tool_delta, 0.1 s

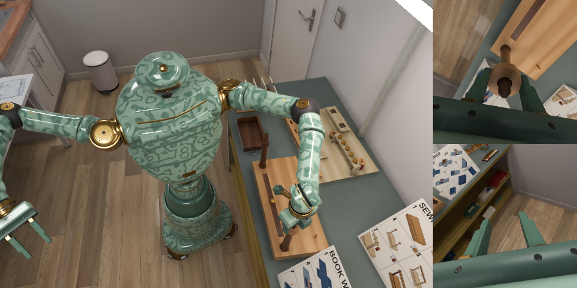R -531 780 268, 63 53 -56, -66 0 -75, 46. L 211 923 373, -1 100 -2, 87 2 49, 46. Base. Camera 1173, -3 79 62, 100 4 0

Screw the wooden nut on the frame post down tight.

R500500500 L499499501502499500519 B500500500
